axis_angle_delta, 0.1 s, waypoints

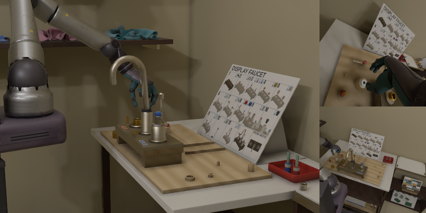R 532 127 131, 1 -1 -100, 80 -60 1, 38, tips 15 20 124, 24 73 125, 6 73 125, -10 40 66, -21 39 60. Base. Camera -380 -1370 479, 54 82 -20, 84 -55 0

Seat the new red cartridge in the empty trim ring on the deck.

position: -2.9 7.1 -3.3; rotation: 0.48 0.87 0.13 0.2; gripper: 3.9; thumb: -0.1 0.0 0.0; index: 0.0 0.0 0.0; middle: 0.0 0.0 0.0; ring: 0.0 0.0 -0.1; little: 0.0 0.0 0.0
base: 0.0 0.0 0.0
